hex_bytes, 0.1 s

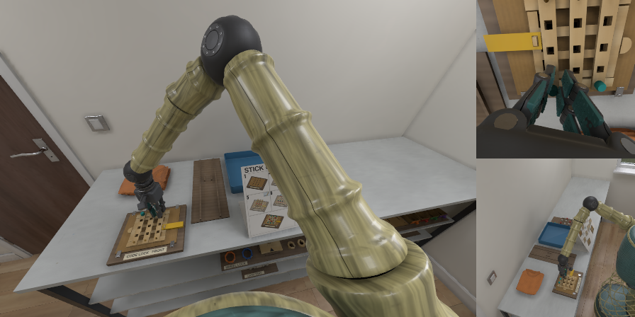R -347 594 419, 0 100 0, -99 0 16, 14. Base. Camera 1501, 0 60 80, 100 0 0

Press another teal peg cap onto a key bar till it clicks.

7FF800816800800800FFF800800800
